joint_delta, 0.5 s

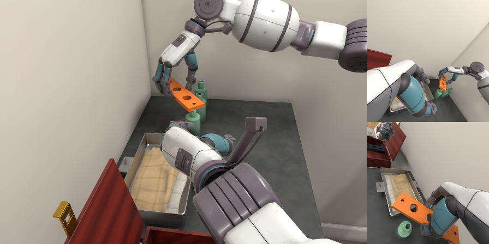R joints 63 29 -25 66 61 -76 -38, 870 -290 177, 1 0 -100, 68 73 1, 48, tips 21 23 153, 30 90 155, 6 91 155. L joints 58 47 -56 104 83 -25 51, 706 20 254, -9 -91 -41, -99 11 0, 61, tips 21 -17 153, 30 -99 155, 6 -99 155. Torso joints 539. Base. Camera 590 493 622, 27 -78 -57, -95 -30 -3

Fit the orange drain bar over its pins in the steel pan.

R521442460483562432359485t502528494i499482496m500491498 L500500500500500500500501t500500500i500500500 B500500500
